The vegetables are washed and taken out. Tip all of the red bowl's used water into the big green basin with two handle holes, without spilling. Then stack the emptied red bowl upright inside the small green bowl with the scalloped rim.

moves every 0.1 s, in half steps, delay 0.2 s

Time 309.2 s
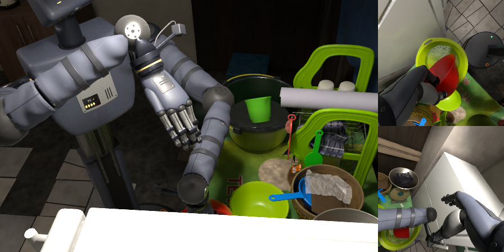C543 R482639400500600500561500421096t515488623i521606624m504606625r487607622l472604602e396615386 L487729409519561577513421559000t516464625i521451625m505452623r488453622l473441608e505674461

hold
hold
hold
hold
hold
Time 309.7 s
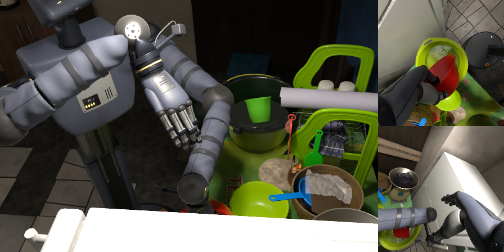C543 R482639400500600500561500421096t515488623i521606624m504606625r487607622l472604602e396615386 L487729409519561577513421559000t516464625i521451625m505452623r488453622l473441608e505674461

hold
hold
hold
hold
hold
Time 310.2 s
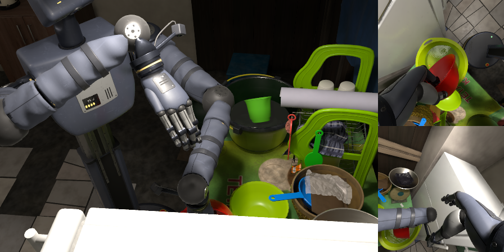C543 R482639400500600500561500421096t515488623i521606624m504606625r487607622l472604602e396615386 L487729409519561577513421559000t516464625i521451625m505452623r488453622l473441608e505674461

hold
hold
hold
hold
hold
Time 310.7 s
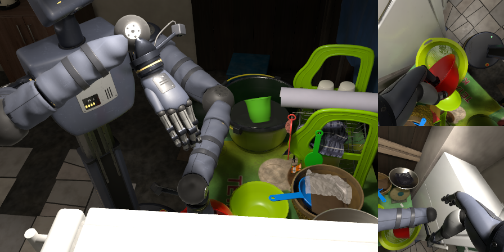C543 R482639400500600500561500421096t515488623i521606624m504606625r487607622l472604602e396615386 L487729409519561577513421559000t516464625i521451625m505452623r488453622l473441608e505674461

hold
hold
hold
hold
hold
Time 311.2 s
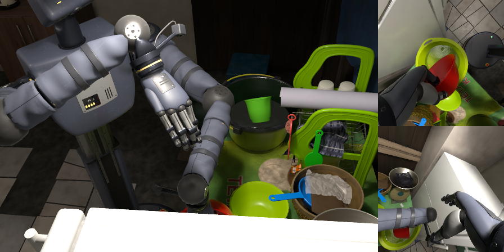C543 R482639400500600500561500421096t515488623i521606624m504606625r487607622l472604602e396615386 L487729409519561577513421559000t516464625i521451625m505452623r488453622l473441608e505674461

hold
hold
L501500508496500501500
L503502517489500502500
L509504532481500505500
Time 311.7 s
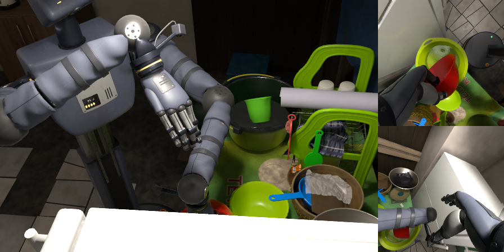C543 R481639400500600500561500421096t515488623i521606624m504606625r487607622l472604602e396615386 L487729409519562576514421560000t516464625i521451625m505452623r488453622l473441608e506674462

L511504544472500508500
L514506553468500509500
L513506555466500509500e558510603
L513506555464500508500
L511508555466500511500
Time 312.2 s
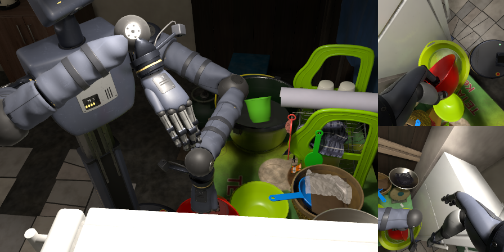C543 R482639401500600500561500421096t515488623i521606624m504606625r487607622l472604602e396615386 L490731420515581557518441579000t516464625i521451625m505452623r488453622l473441608e520678484

L511510555466498509500
L513512557466496507500
L513516559467492505500
L515522559467488503500
L515526557470482499500
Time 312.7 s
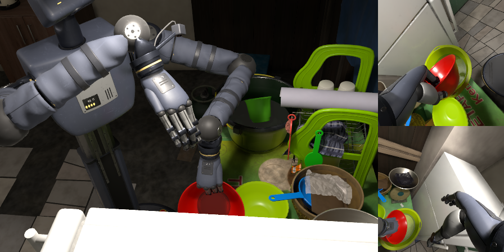C543 R482639400500600500561500421096t515488623i521606624m504606625r487607622l472604602e396615386 L493735435508596528518471594000t516464625i521451625m505452623r488453622l473441608e527680517

L513528555472478497500
L511530555472476495500
L511532555472476495500
L513532555472476497500
L513532555472476495500
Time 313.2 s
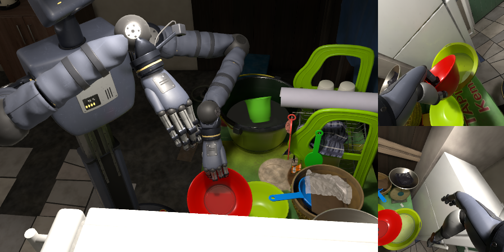C543 R482639400500600500561500421096t515488623i521606624m504606625r487607622l472604602e396615386 L497743449508600502498498600000t516464625i521451625m505452623r488453622l473441608e524678545

L514532553472476495500
L516534549474476496500
L522540540477476494500
L530546529477472494500
L536550518479470492500
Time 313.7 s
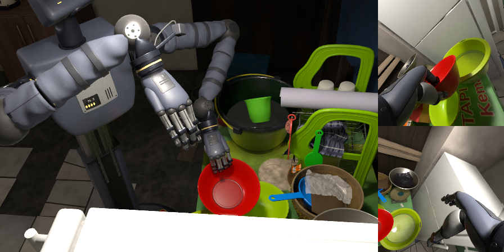C543 R481639401500600500561500421096t515488623i521606624m504606625r487607622l472604602e396615386 L501753463514597480476523594000t516464625i521451625m505452623r488453622l473441608e517674561

L541554511481470493500
L541554509483470493500e483550493
L537550508485472493500e484548489
L526536504489480494500
L516522503492488497500
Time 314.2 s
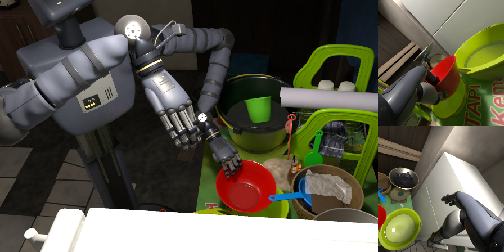C543 R482639401500600500561500421096t515488623i521606624m504606625r487607622l472604602e396615386 L512767466527591469453540579000t516464625i521451625m505452623r488452622l473441608e512686561

L508510501496494497500
hold
hold
hold
L504508499502498502500
